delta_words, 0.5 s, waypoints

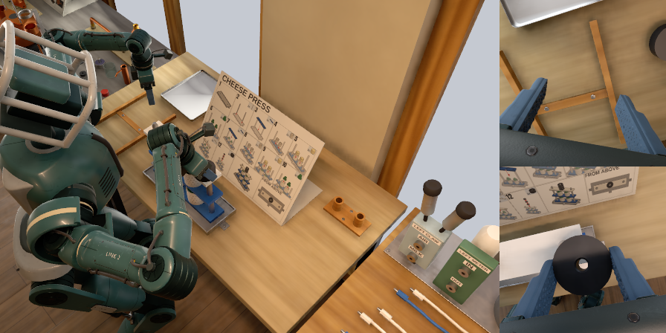R -118 938 733, 32 90 31, 70 0 -72, 56. L -339 1080 1173, 0 100 0, 25 0 -97, 75. Base. Camera 1213, 0 78 62, 100 0 0

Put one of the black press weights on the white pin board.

R left 80 up 38 away 119 tipaway 0 close 10 L right 0 tipaway 0 B500500500
